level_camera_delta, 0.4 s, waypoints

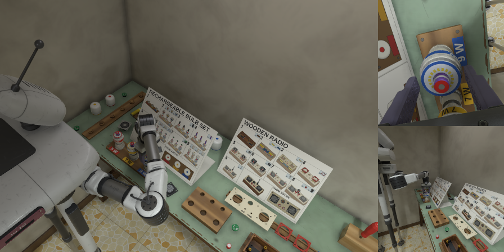R -111 1086 782, 0 100 -1, -61 -1 -79, 60. Base. Camera 1199, 5 74 67, 100 -7 0

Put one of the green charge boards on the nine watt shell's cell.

R505465497500500500482 B500500500
